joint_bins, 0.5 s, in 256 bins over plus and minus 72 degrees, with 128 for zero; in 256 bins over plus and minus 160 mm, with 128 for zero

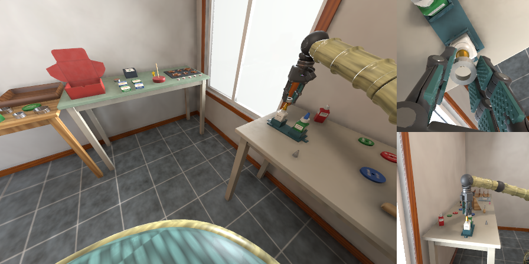R joints 107 -7 88 43 105 100 -159, 886 220 1025, 0 0 -100, -49 87 0, 29. Torso joints 470. Base. Camera 108 62 1329, 52 57 -64, 74 -68 0

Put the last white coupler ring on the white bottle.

126 129 127 131 127 126 130 54 128 128 128 128
